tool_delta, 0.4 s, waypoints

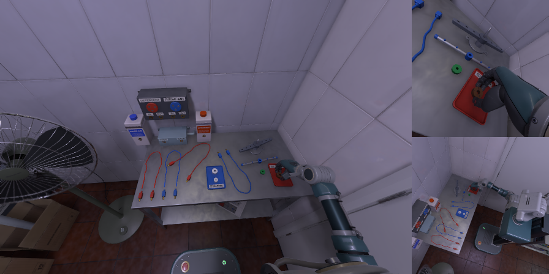R 384 661 340, 0 100 0, -7 0 100, 23, tips 15 27 124, 24 66 125, 6 64 125, -10 43 56, -22 42 51. Base. Camera 679, 0 74 68, 100 0 0

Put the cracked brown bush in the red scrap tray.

R501501504500500500485t500514497i499495499m500494498r500500500l500500500 B500500500
